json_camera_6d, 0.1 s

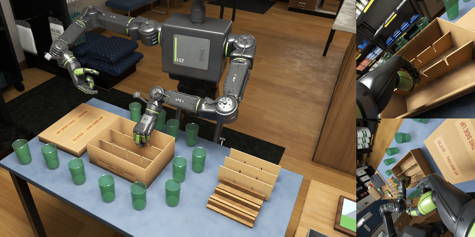R -348 -151 1332, 94 22 -24, -14 94 31, 43, tips 15 7 125, 15 87 125, 6 44 75, -10 40 66, -22 39 59. L -159 106 1360, -7 83 55, 50 -45 74, 0, tips 15 -39 124, 23 -52 125, 6 -52 125, -10 -43 56, -22 -42 51. Base. Camera 981, 3 -80 -60
{"right": {"position": [-0.348, -0.151, 1.332], "rotation": [-0.296, 0.255, -0.920, -0.143, 0.941, 0.307], "gripper": 0.043, "thumb": [0.015, 0.007, 0.125], "index": [0.015, 0.087, 0.125], "middle": [0.006, 0.044, 0.075], "ring": [-0.010, 0.040, 0.066], "little": [-0.022, 0.039, 0.059]}, "left": {"position": [-0.159, 0.106, 1.360], "rotation": [-0.866, -0.322, 0.383, 0.495, -0.447, 0.745], "gripper": 0.000, "thumb": [0.015, -0.039, 0.124], "index": [0.023, -0.052, 0.125], "middle": [0.006, -0.052, 0.125], "ring": [-0.010, -0.043, 0.056], "little": [-0.022, -0.042, 0.051]}, "base": [0.000, 0.000, 0.000]}

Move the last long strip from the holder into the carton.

{"right": {"position": [-0.348, -0.151, 1.332], "rotation": [-0.296, 0.255, -0.920, -0.143, 0.941, 0.306], "gripper": 0.043, "thumb": [0.015, 0.007, 0.125], "index": [0.015, 0.086, 0.125], "middle": [0.006, 0.044, 0.075], "ring": [-0.010, 0.040, 0.066], "little": [-0.021, 0.039, 0.059]}, "left": {"position": [-0.159, 0.108, 1.361], "rotation": [-0.861, -0.330, 0.386, 0.502, -0.433, 0.749], "gripper": 0.000, "thumb": [0.015, -0.050, 0.120], "index": [0.022, -0.047, 0.123], "middle": [0.005, -0.047, 0.122], "ring": [-0.010, -0.043, 0.056], "little": [-0.022, -0.042, 0.051]}, "base": [0.000, 0.000, 0.000]}
